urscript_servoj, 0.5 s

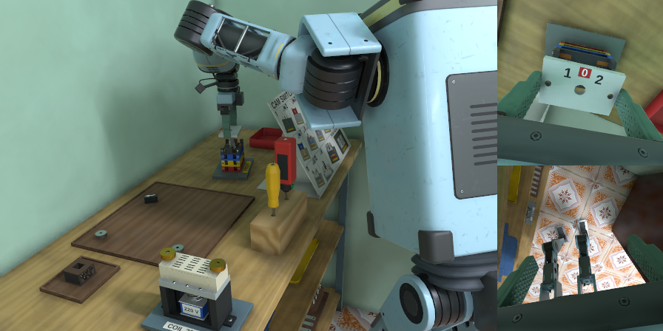R joints 101 37 -56 131 -76 116 -85, 331 -157 302, 1 0 -100, 0 -100 0, 110. L joints -48 136 44 79 114 -65 93, 559 382 145, -1 0 -100, 94 -34 -1, 89. Torso joints 459. Base. Camera -723 545 572, 91 -15 -39, -18 -98 -4
servoj([1.7697, 0.6447, -0.9848, 2.2916, -1.3324, 2.0193, -1.4785]) # right
rq_move(0) # right
servoj([-0.8304, 2.3746, 0.7603, 1.3785, 1.9883, -1.1346, 1.6203]) # left
rq_move(48) # left
set_torso([0.459])
set_base([0.000, 0.000, 0.0000])

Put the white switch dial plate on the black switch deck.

servoj([1.7661, 0.6458, -0.9867, 2.2915, -1.3340, 2.0180, -1.4799]) # right
servoj([-0.8451, 2.3838, 0.7581, 1.3687, 1.9879, -1.1173, 1.6410]) # left
rq_move(56) # left
set_base([0.000, 0.000, 0.0001])
